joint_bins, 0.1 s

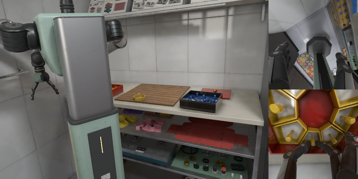R joints 77 39 -96 53 -63 11 -28, 663 -340 60, 11 22 -97, -69 72 8, 10, tips 0 -15 145, 23 89 139, 0 12 146, -23 89 139. L joints 114 28 -127 133 -58 -1 -84, 371 135 166, 0 0 -100, -4 -100 0, 126, tips 0 76 145, 23 -74 147, 0 -74 147, -23 -74 147. Torso joints 781. Base. Camera -961 277 495, 82 -50 -27, -53 -84 -7

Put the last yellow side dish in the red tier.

128 128 128 128 128 128 128 0 128 126 130 128 128 128 128 130 129 128 128 128 128 128 128 128 128 128 128 255 128 128 128 128 128 128 128 128 128 128 128 128 128 128 128 128
